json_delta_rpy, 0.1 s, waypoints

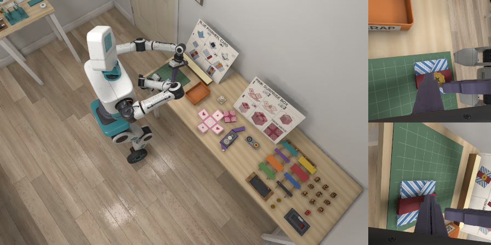R 408 2 52, 69 13 -71, 70 14 70, 0. L 470 -20 73, -39 -27 -88, -88 -17 44, 0. Base. Camera -11 -877 1634, 22 30 -93, 86 -50 4

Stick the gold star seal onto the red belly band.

{"right": {"position": {"x": 1.5, "y": 2.3, "z": -6.6}, "rotation": {"roll": -4.9, "pitch": 3.6, "yaw": -3.8}}, "left": {"position": {"x": -6.5, "y": -1.0, "z": -7.8}, "rotation": {"roll": -0.2, "pitch": -0.1, "yaw": 0.2}}}
